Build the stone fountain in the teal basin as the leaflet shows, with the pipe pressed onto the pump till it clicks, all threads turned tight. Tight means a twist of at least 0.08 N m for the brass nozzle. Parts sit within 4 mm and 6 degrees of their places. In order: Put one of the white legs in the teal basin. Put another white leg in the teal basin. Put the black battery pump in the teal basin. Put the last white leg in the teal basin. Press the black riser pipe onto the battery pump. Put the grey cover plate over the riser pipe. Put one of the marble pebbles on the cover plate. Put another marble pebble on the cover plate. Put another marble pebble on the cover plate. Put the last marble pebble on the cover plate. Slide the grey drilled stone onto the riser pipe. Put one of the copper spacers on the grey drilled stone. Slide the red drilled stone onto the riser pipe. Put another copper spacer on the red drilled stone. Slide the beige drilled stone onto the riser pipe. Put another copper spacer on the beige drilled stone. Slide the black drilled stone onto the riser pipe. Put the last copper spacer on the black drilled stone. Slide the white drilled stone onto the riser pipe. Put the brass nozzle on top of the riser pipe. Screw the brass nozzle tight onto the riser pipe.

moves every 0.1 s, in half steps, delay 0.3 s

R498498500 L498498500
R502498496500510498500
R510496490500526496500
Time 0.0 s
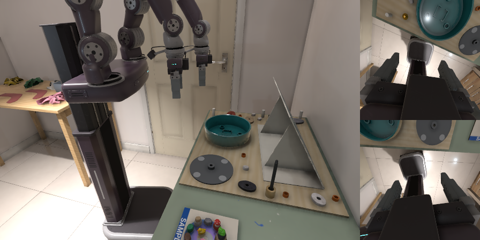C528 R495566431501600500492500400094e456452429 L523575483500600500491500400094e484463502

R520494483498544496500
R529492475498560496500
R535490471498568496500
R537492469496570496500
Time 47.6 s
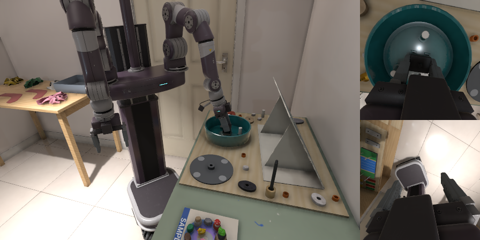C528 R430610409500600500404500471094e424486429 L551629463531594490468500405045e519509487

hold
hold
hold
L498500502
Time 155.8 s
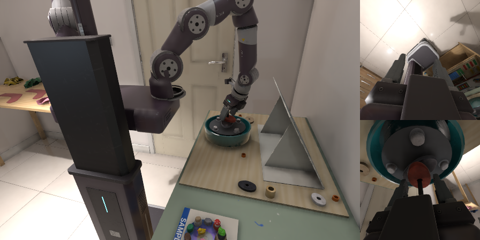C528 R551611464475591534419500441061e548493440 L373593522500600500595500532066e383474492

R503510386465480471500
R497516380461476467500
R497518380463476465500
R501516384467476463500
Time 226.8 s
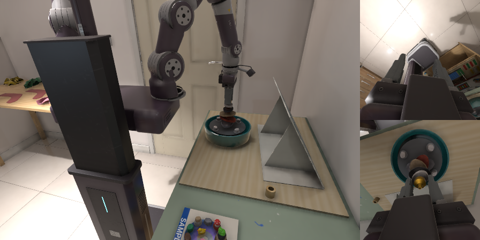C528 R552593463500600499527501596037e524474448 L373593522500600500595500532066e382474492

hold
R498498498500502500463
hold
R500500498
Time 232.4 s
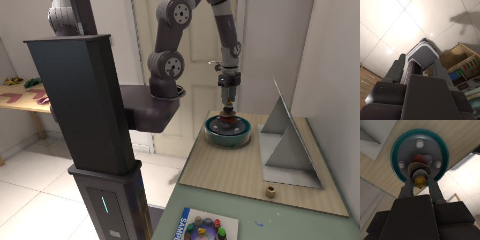C528 R552593463501600500426501433037e524474448 L373593522500600500595500532066e382473492

R498500498500392502500
R498498498500390502500
R500498498500392500500
R500500498500394500500
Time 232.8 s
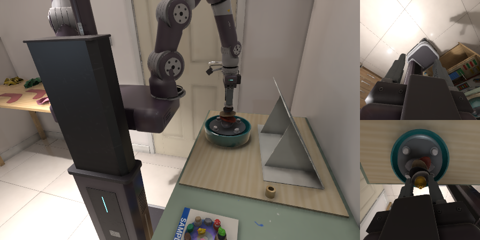C528 R552593463501600500499500400037e523474448 L373593522500600500595500532066e382473492

R498500500500392500500
R498498498500392500500
R500498498500392500500
R500498498500394500500
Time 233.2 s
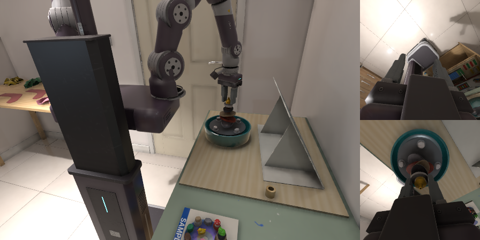C528 R552593463500600500573500431037e524474448 L373593522500600500595500532066e382473492

R498498498500392500500
R498498498500390500500
R500500498500394500500
R500500500500392500500
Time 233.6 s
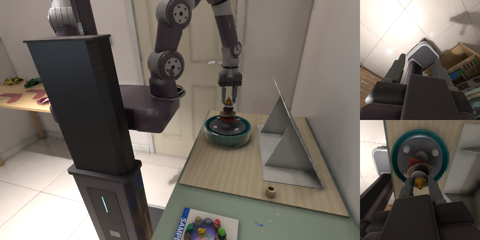C528 R552593463500600500600500506037e523474448 L373593522500600500595500532066e382473492

R500498498500390500500
R500498498502390500500
R500498498502392500500
R498498498500400500500
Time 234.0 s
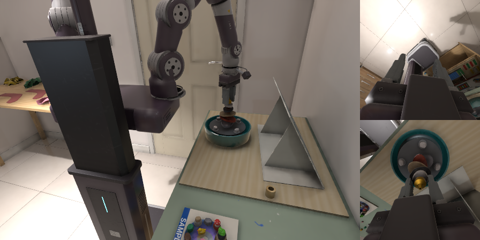C528 R552593463500600500563500577037e523475448 L373593522500600500595500532066e382473492

R498498498500438500500
R500500500500478500500
hold
R500498498500502500463
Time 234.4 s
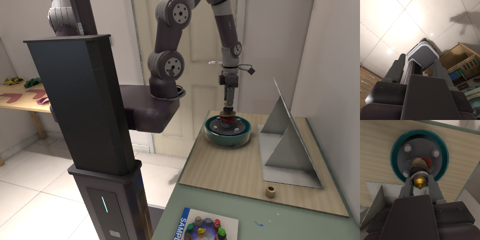C528 R552593463500600500488500599037e523474447 L373593522500600500595500532066e382473492

hold
hold
hold
hold
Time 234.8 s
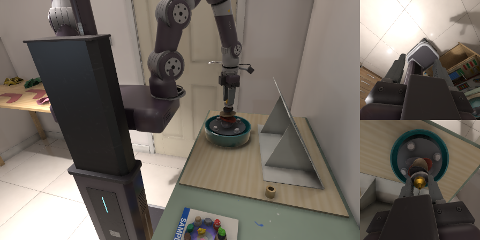C528 R552593463500600500479500598026e523475448 L373593522500600500595500532066e382473492

hold
R498498498500544500500
R498498498500590498500
R498498498500606498500
R500498500500608500500
R500498498500608500500
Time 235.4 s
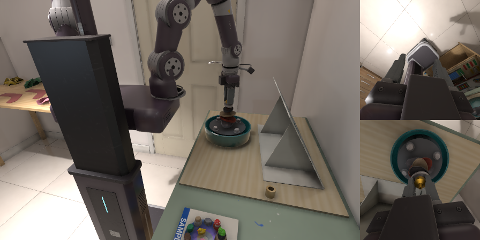C528 R552593463500600500493500600026e523475447 L373593522500600500595500532066e382473492

R500498498500608500500e506496502 Le500500498
R498498498500608500500
R498498498500608500500
R498498498500608500500
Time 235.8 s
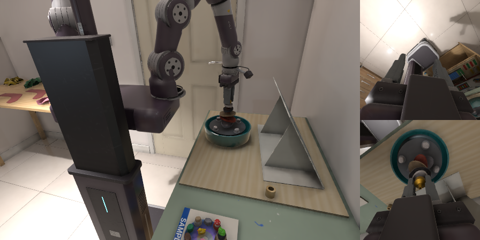C528 R552593463501600500567500574026e523475447 L373593522500600500595500532066e382473492

R498498498500608500500
R498498500500608500500
R500498500500608500500
R500498498500608500500
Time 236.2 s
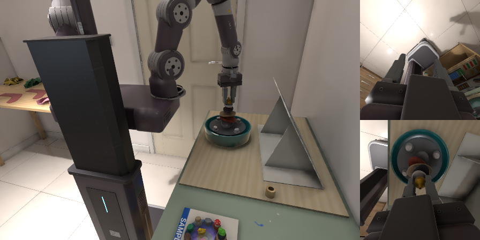C528 R552593463501600500600499501026e524474448 L373593522500600500595500532066e382474492

R498498498502608500500
R498498498502608500500
R500498498500608500500
R500498500500608500500
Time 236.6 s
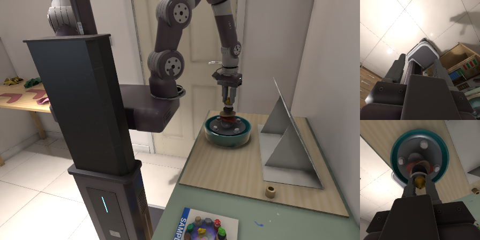C528 R552593463501600499569499427026e524474448 L373593522500600500595500532066e382474492

R498498500502608500500
R498498498502608500500
R498498498502608500500
R500498500500608500500
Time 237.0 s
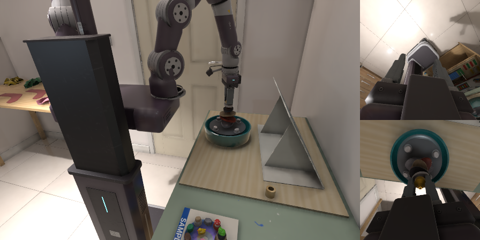C528 R552593463501600499494499400026e524474448 L373593522500600500595500532066e382474492

R500498500500608500500
R498498498500608500500
R498498498502608500500
R498498498500610500500
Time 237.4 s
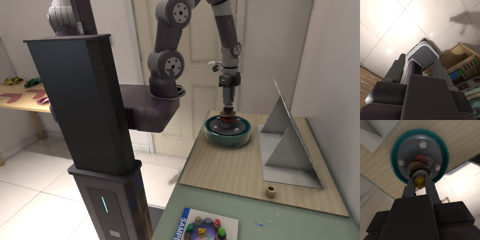C528 R552593463501600500423500437026e524475448 L373593522500600500595500532066e382474492

R498498500500608500500
R498498500500608500500
R500498498500600500500
R500498498500562500500
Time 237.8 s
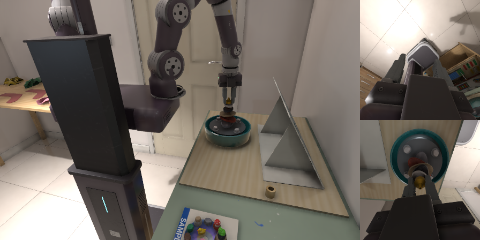C528 R552593463501600500401501514026e524475448 L373593522500600500595500532066e382474492

R498498498500522500500
hold
hold
R500498500500498500511
